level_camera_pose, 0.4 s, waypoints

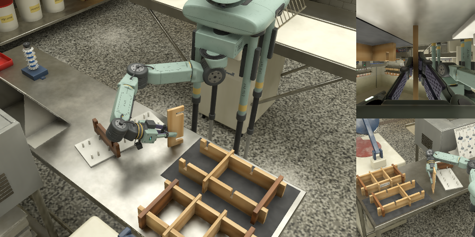R -17 985 1040, 81 43 40, -44 0 90, 9. Base. Camera 1921, 1 66 75, 100 -1 0
R496746510581543540456500590009 B500500500

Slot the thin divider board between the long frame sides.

R500731509568561541448501585000 B500500501
